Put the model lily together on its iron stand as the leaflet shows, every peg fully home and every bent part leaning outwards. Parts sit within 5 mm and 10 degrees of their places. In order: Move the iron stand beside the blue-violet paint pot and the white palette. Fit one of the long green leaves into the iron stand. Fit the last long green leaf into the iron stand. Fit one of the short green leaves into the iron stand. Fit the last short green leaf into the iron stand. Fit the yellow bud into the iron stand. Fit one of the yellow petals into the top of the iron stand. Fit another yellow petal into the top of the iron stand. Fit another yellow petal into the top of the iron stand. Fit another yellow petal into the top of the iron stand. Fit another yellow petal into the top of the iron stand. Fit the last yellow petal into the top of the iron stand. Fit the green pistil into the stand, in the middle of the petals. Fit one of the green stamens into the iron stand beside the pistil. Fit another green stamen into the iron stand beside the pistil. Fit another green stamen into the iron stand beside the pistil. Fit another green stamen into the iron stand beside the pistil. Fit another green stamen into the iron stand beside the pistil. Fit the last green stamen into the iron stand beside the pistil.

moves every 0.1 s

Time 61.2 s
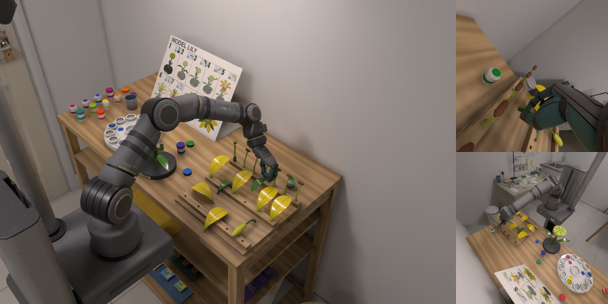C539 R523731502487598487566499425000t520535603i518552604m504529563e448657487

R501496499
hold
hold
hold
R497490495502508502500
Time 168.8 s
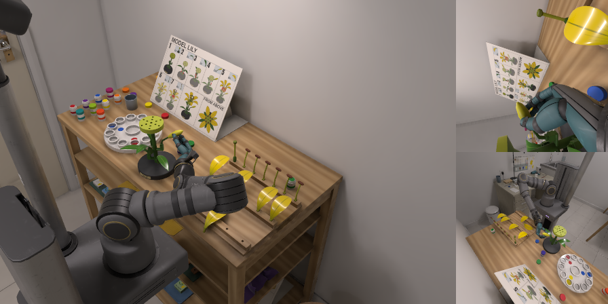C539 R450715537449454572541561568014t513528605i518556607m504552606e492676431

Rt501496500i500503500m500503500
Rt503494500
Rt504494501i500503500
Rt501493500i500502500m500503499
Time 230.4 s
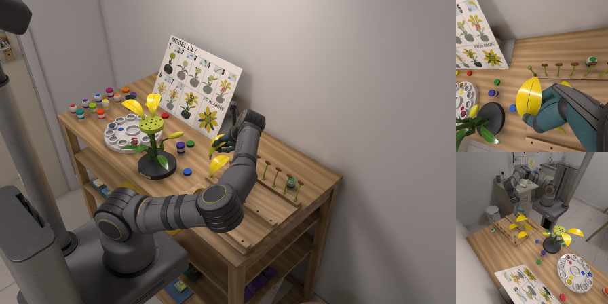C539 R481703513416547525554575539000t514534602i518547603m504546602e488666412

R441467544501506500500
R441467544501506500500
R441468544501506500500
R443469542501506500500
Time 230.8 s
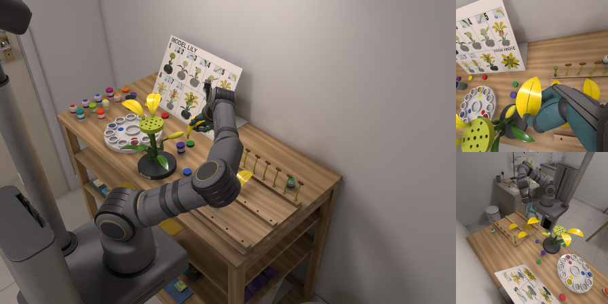C539 R463693527418548531556575535000t514534602i518547603m504546602e486657422

R446470540501506500500e480471537
R452473535501505500500
R458478531501505500500
R468486524
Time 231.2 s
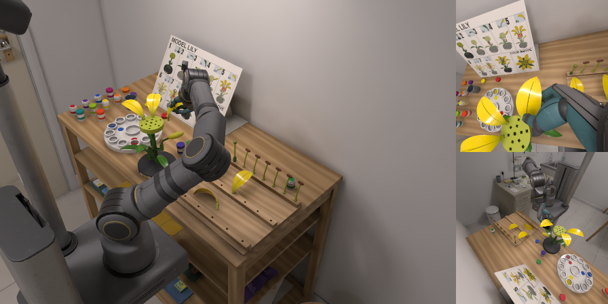C539 R447685539420548536559574532000t514534602i518547603m504546602e480649434

R477495517
R487505510
R493511505500501500500
R497510502
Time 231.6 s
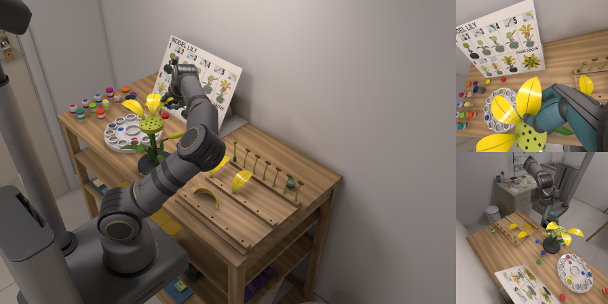C539 R441685544420547537559574532000t514534602i518547603m504546602e478647439

hold
hold
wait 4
R501500499
hold
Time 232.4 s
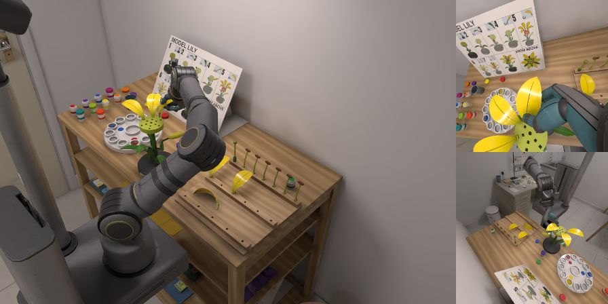C539 R441687544421548538559574531000t514534602i518547603m504546602e478648439

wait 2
R501501499502499499500
R500502499504499498500
R500503499505498497500
R500503499505498496500
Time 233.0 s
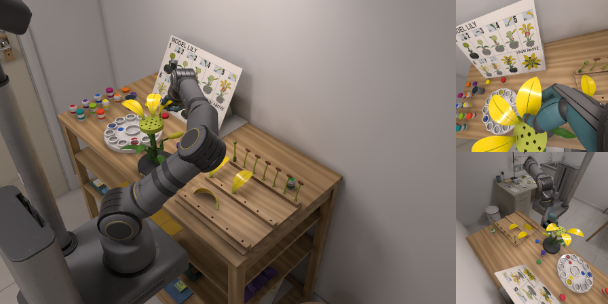C539 R441687544421548538560572534000t514534602i518547603m504546602e478648438

R500503500504498497500
R500504500
R501504500
R501505500
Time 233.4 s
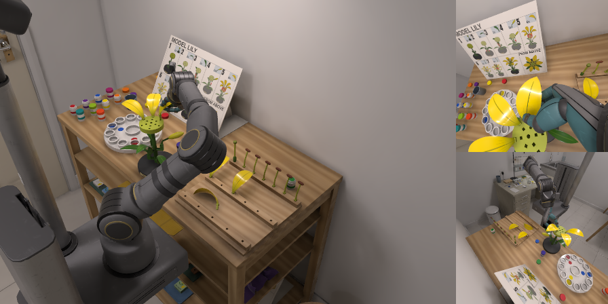C539 R441689544422549539562569537000t514534602i518547603m504546602e478648437

R501505500
R500505499
hold
hold
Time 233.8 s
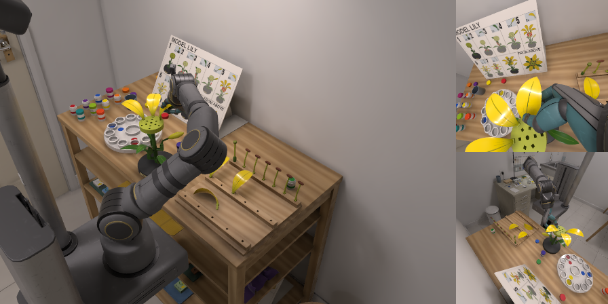C539 R441690544422549539561569538000t514534602i518547603m504546602e479648437

R501500500
hold
hold
hold
R501502500
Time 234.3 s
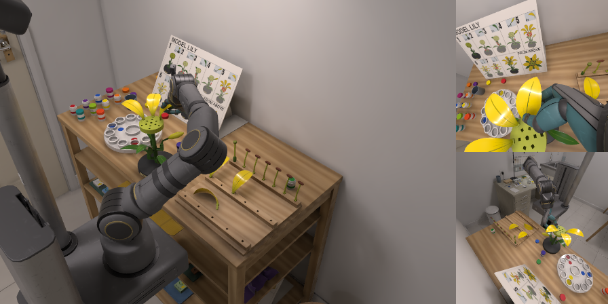C539 R441690544422549539562569538000t514534602i518548603m504546602e479648437

R501504499
R500505499
R500506499
R501506500
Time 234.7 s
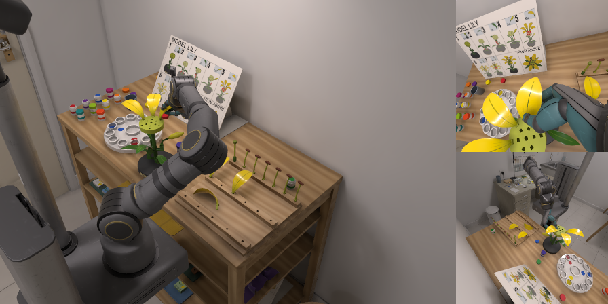C539 R441692544422549539562569537000t514534602i518548603m504546602e479648437

R501506500
hold
hold
hold
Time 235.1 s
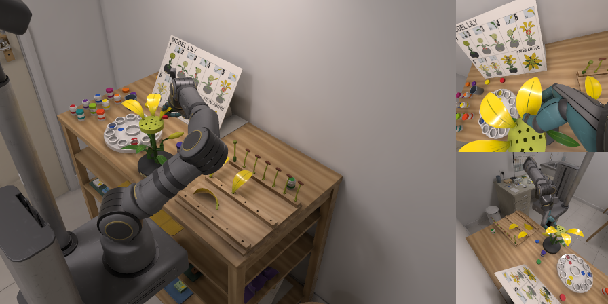C539 R441693544422548539561569538000t514534602i518547603m504546602e479649437

hold
hold
Rt500494500i499503500m500504500
hold
Rt500494501i499503500
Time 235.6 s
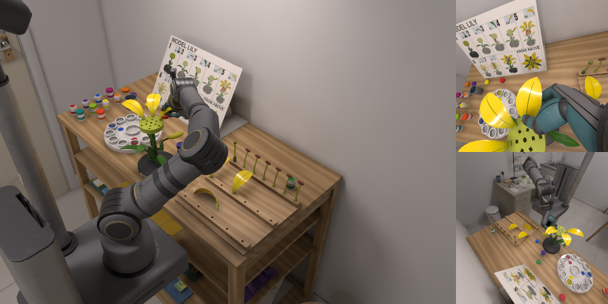C539 R441693544422549539562569537006t514531602i517549603m504548601e479649437

R500500500t499494501i500503500m500505501
Rt499497501i500504500m500506502
Ri501504501m500505502
Rt499499501i501502501m499502502
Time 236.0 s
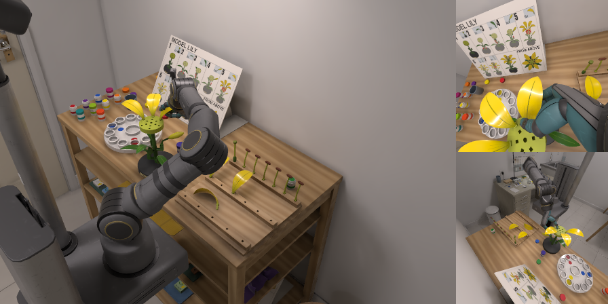C539 R441694544422549539562569537016t513526603i517554603m504554603e479649437

Rt500499501i500499501
Rt500499501i500499501
Rm500500501
Rt500499500i500501501
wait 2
R506499491
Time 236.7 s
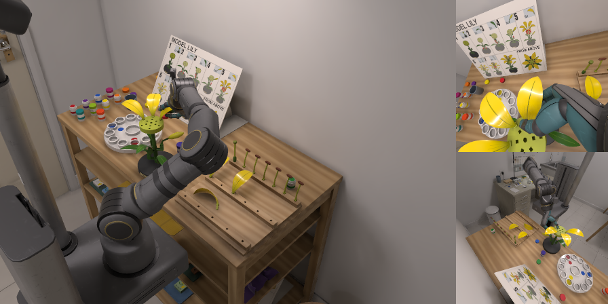C539 R441694544422549539562569538018t513524604i518555606m504555605e479649437

R510498482
R515493474
R517487472e502498469
R518478475498500498500e499495474
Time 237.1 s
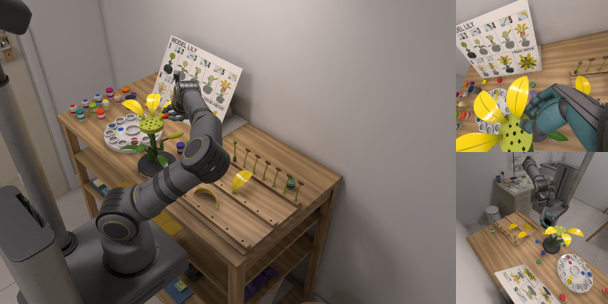C539 R445691537422549539562569537018t513524604i518555606m504555605e480649430

R521473479496500495500e495492481
R530481481492500490500e493490489
R542496480488499485500
R552514477485498481500
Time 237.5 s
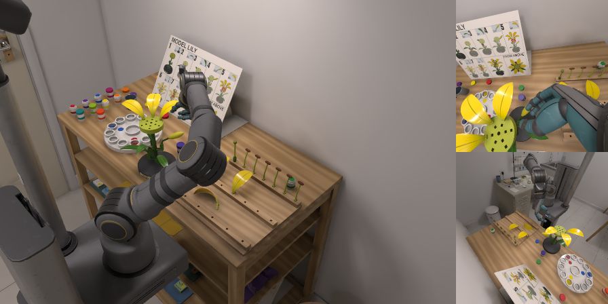C539 R455687530428560534569565532018t513524604i518555606m504555605e478646425

R560527474484496481500
R564534471485493484500
R566537468488491489500
R566538464492488496500
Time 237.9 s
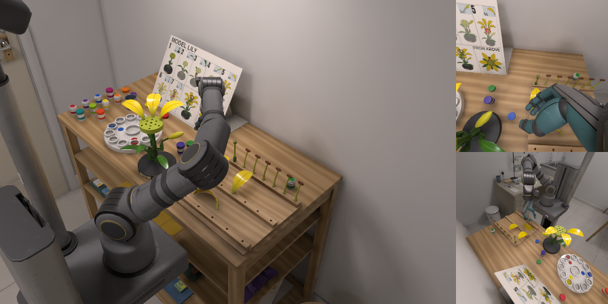C539 R475698520437575519577558528018t513524604i518555606m504555605e479647424

R566539461495487503500
R565540458499487510500
R563541456502489516500
R559542456504492521500
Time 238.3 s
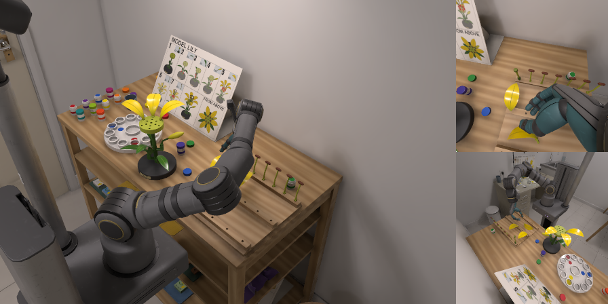C539 R494710507427568509566566537018t513524604i518555606m504555605e486660417

R554542456505495523500
R547541460506498523500
R538538466505500520500
R525527477504501514500
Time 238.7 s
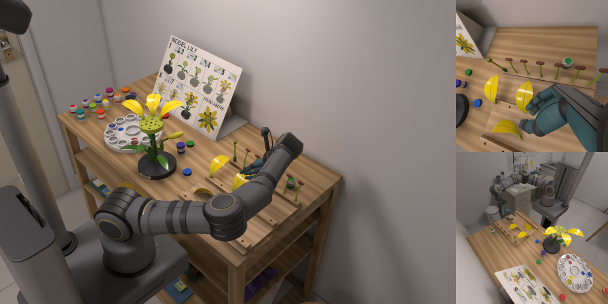C539 R508721495413548511547577543018t513524604i518555606m504555605e491676412

hold
hold
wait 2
R500500500
R500502500
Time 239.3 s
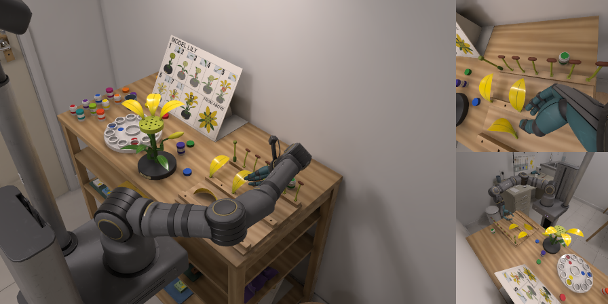C539 R510724493411544512544578543018t513524604i518555606m504555605e492680412

R500511500
R500521501
R499530502
R497532504
